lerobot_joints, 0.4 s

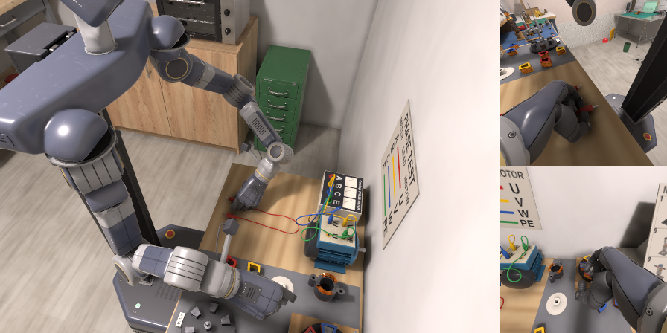R joints 43 20 -16 114 35 -86 16, 498 -281 1009, 28 47 -84, 93 -34 12, 9, tips 17 30 106, 18 64 108, 6 44 74, -10 41 66, -21 39 60. L joints 42 49 -98 81 97 -78 -52, 304 56 816, -49 6 -87, 12 99 0, 0, tips 18 -35 105, 19 -57 107, 7 -44 71, -10 -40 63, -21 -39 57. Torso joints 612. Base. Camera 498 -592 1743, -14 66 -74, 97 23 1
{"right_j1.pos": 43.2, "right_j2.pos": 19.9, "right_j3.pos": -15.9, "right_j4.pos": 113.8, "right_j5.pos": 35.0, "right_j6.pos": -85.6, "right_j7.pos": 16.3, "right_grip.pos": 9, "right_thumb_x.pos": 17.0, "right_thumb_y.pos": 30.0, "right_thumb_z.pos": 106.4, "right_index_x.pos": 17.6, "right_index_y.pos": 64.1, "right_index_z.pos": 107.6, "right_middle_x.pos": 6.5, "right_middle_y.pos": 43.7, "right_middle_z.pos": 73.9, "right_ring_x.pos": -9.7, "right_ring_y.pos": 40.5, "right_ring_z.pos": 65.9, "right_little_x.pos": -21.4, "right_little_y.pos": 39.1, "right_little_z.pos": 59.6, "left_j1.pos": 42.5, "left_j2.pos": 48.7, "left_j3.pos": -97.7, "left_j4.pos": 80.9, "left_j5.pos": 96.9, "left_j6.pos": -78.0, "left_j7.pos": -51.7, "left_grip.pos": 0, "left_thumb_x.pos": 18.5, "left_thumb_y.pos": -34.9, "left_thumb_z.pos": 105.4, "left_index_x.pos": 18.7, "left_index_y.pos": -56.5, "left_index_z.pos": 106.8, "left_middle_x.pos": 6.6, "left_middle_y.pos": -43.9, "left_middle_z.pos": 71.1, "left_ring_x.pos": -9.6, "left_ring_y.pos": -40.4, "left_ring_z.pos": 63.3, "left_little_x.pos": -20.8, "left_little_y.pos": -39.4, "left_little_z.pos": 56.6, "t1.pos": 612.4, "forward.pos": 0.0, "left.pos": 0.0, "turn_left.pos": 0.0}

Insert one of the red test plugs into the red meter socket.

{"right_j1.pos": 43.2, "right_j2.pos": 20.0, "right_j3.pos": -15.9, "right_j4.pos": 113.9, "right_j5.pos": 35.0, "right_j6.pos": -85.8, "right_j7.pos": 16.4, "right_grip.pos": 9, "right_thumb_x.pos": 16.9, "right_thumb_y.pos": 29.9, "right_thumb_z.pos": 106.4, "right_index_x.pos": 17.5, "right_index_y.pos": 63.8, "right_index_z.pos": 107.6, "right_middle_x.pos": 6.5, "right_middle_y.pos": 43.6, "right_middle_z.pos": 73.2, "right_ring_x.pos": -9.7, "right_ring_y.pos": 40.5, "right_ring_z.pos": 65.4, "right_little_x.pos": -21.0, "right_little_y.pos": 39.2, "right_little_z.pos": 58.9, "left_j1.pos": 42.9, "left_j2.pos": 51.0, "left_j3.pos": -97.4, "left_j4.pos": 83.8, "left_j5.pos": 98.4, "left_j6.pos": -78.6, "left_j7.pos": -49.1, "left_grip.pos": 0, "left_thumb_x.pos": 18.9, "left_thumb_y.pos": -46.5, "left_thumb_z.pos": 100.0, "left_index_x.pos": 21.1, "left_index_y.pos": -44.7, "left_index_z.pos": 100.7, "left_middle_x.pos": 6.7, "left_middle_y.pos": -44.0, "left_middle_z.pos": 66.1, "left_ring_x.pos": -9.6, "left_ring_y.pos": -40.5, "left_ring_z.pos": 59.2, "left_little_x.pos": -20.8, "left_little_y.pos": -40.1, "left_little_z.pos": 53.1, "t1.pos": 611.3, "forward.pos": 0.0, "left.pos": 0.1, "turn_left.pos": 0.0}
